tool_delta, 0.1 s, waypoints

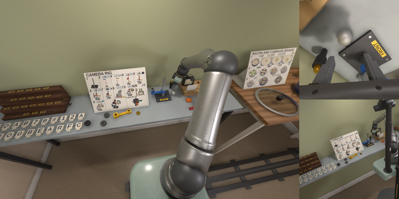R 196 616 661, -19 98 9, -42 0 -91, 54. Base. Camera 721, 0 76 64, 100 0 0

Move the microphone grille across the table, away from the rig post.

R514488540500525490500
